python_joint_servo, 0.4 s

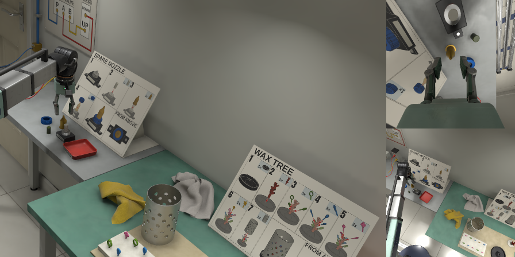R joints -26 93 123 123 0 -93 -44, 685 308 79, 0 0 -100, -94 35 0, 42. Torso joints 599. Camera -167 -1031 922, 69 55 -47, 68 -71 17
arm.servo_j([-0.453, 1.624, 0.123, 0.123, -0.001, -1.624, -0.765])
arm.gripper.move(0.042)
torso.move(0.599)

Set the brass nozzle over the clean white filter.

arm.servo_j([-0.453, 1.573, 0.123, 0.123, -0.001, -1.573, -0.763])
